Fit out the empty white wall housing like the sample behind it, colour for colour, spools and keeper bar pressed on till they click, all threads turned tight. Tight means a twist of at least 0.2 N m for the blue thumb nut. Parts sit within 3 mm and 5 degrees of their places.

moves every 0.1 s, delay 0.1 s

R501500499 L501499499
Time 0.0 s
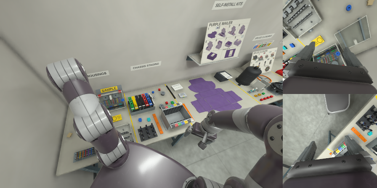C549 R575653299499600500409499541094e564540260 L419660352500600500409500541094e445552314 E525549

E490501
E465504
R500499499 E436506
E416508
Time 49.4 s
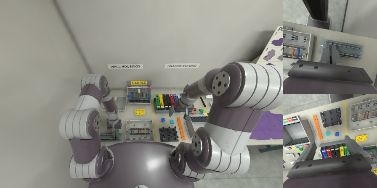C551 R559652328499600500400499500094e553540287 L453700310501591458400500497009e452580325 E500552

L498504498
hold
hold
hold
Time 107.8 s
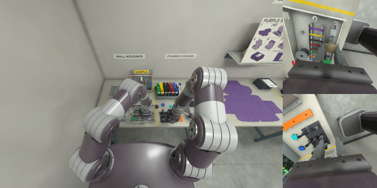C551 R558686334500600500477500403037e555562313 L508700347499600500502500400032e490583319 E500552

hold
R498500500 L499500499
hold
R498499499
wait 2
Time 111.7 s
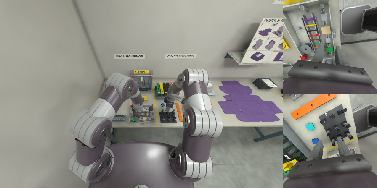C551 R553690365500600499477499403048e552575327 L495691343501600501466501406037e480572316 E500552

R495528537 L480490496500515501500
R497528526 L483492496500513501500
R499522514 L487493496500510500500
R499512505 L493495497500506500500
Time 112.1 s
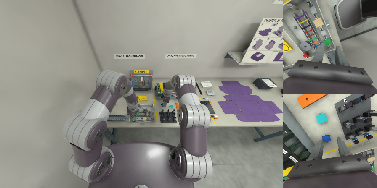C551 R551701382500600499477499403048e551592336 L487687342501600500446500416037e475567314 E500552

R499504501 L497498498
R500500500
hold
hold
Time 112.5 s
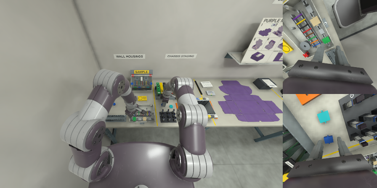C551 R551705383500600500477500403048e551595337 L485686341501600500441500419037e473566314 E500552

hold
R498507502
R497515504501500500500
R497517503
R499514501
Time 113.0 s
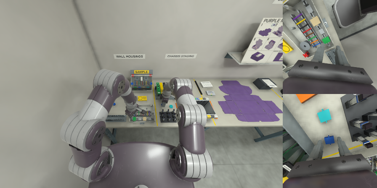C551 R551708385500600500477500403048e551599338 L485686341501600500442500419037e473566314 E500552

R500508499
hold
hold
R499499499500500500472
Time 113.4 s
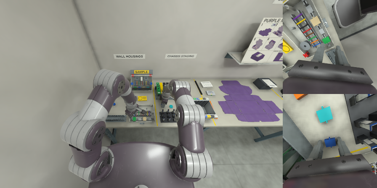C551 R550712385500600501477501403048e550603339 L485686341501600500442500419037e473566314 E500552

hold
hold
hold
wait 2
R500493499 L493496498500505500500
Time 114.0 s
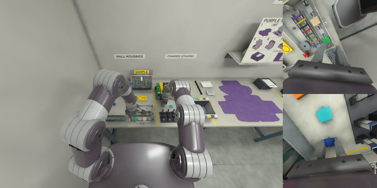C551 R550712385500600500477500403032e550603339 L485686341501600500442500419037e473566314 E500552

R499486498 L486494496500510500500
R492473494 L480495495500513500500
R483465488500498500500 L476499494500516500500
R471470479500496500500 L473501493500518500500
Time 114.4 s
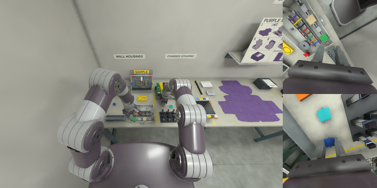C551 R549706384500600501477501403032e549597337 L480684340501600500432500427037e470564313 E500552

R460480472499495500500 L473501493500518500500
R455485469499495500500 L473500494500518501500
R455488469499494501500 L474501494500518501500
R455492468499494501500 L474501494500518500500
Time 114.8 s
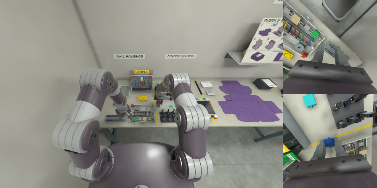C551 R534696373501600501483501401032e540583332 L469685338501600499414500448037e463564313 E500552

R454495467499494501500 L475500494500518500500
R454499467500494501500 L478500495501516501500
R454504467500494501500 L482501496501513501500
R454506468499495501500 L490500497
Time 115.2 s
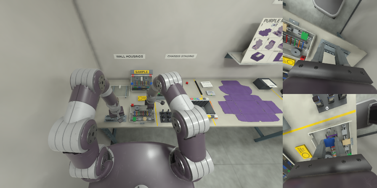C551 R515694359500600501492501400032e527578325 L458686336501600500404500472037e456563313 E500552

R457508469499495501500 L497499498500502500500
R468516476500496501500
R479522484500497501500
R490516492
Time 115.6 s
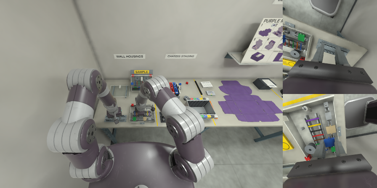C551 R498699347500600501500501400032e515580320 L455686336501600500402501479037e454563313 E500552

hold
hold
hold
hold
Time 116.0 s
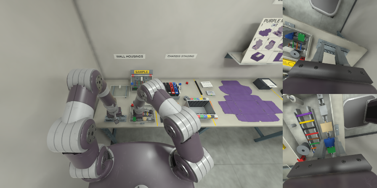C551 R495703345500600500501500400032e512583320 L455686336500600500402500479037e454563313 E500552

hold
L502499500
hold
hold
hold
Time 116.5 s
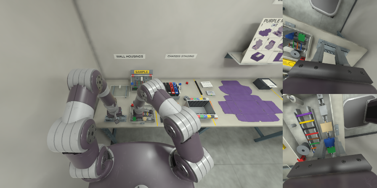C551 R495703345500600500501500400032e513583320 L456686336500600500402500479037e455563313 E500552

R501499499
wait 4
R501504499
R502508500499499499500
R502510500
